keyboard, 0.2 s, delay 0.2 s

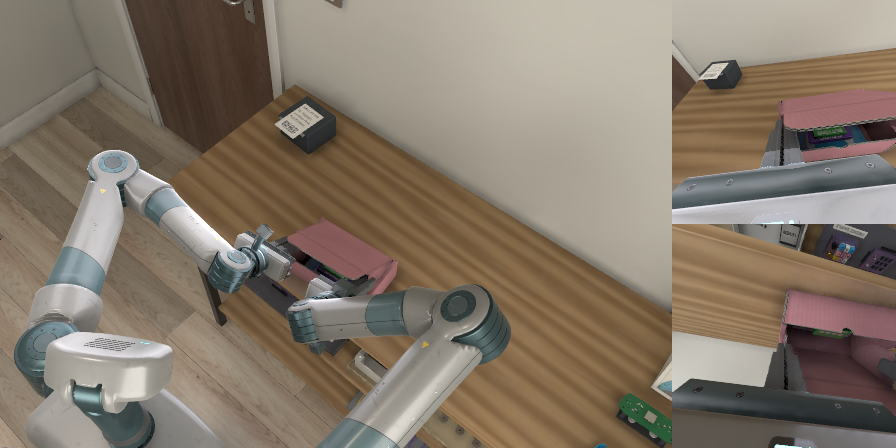R 60 1252 743, 48 57 67, -82 1 57, 2. L -99 1253 857, 48 57 67, 81 1 -59, 2. Base. Camera 1362, -1 81 59, 100 1 0

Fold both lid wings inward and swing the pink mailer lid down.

R> z16
